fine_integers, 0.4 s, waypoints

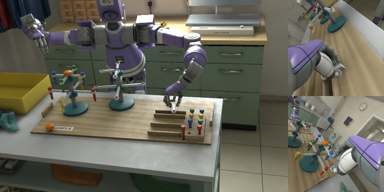R 348 -351 304, 31 21 -93, 76 53 37, 22, tips 15 29 124, 24 66 126, 6 65 126, -10 40 66. L 522 351 52, 5 0 -100, 1 100 0, 21, tips 15 -29 124, 24 -65 125, 6 -64 126, -10 -40 66. Base. Camera 2021 410 934, -87 -12 -48, -9 99 -9
34754,-35072,30448,13471,25899,4994,2175,1470,2862,12416,2424,6571,12569,627,6504,12550,-985,4041,6608,52182,35080,5179,218,30918,-40,2087,1520,-2863,12417,2378,-6452,12546,647,-6447,12559,-993,-4044,6558,0,0,0

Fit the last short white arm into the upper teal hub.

34755,-35076,30442,13472,25899,4994,2195,1483,2866,12419,2422,6577,12568,674,6545,12547,-979,4025,6531,52211,35084,4915,217,30920,-43,880,1528,-3417,12417,2383,-5619,12555,648,-5594,12570,-991,-4044,6568,4,1,0
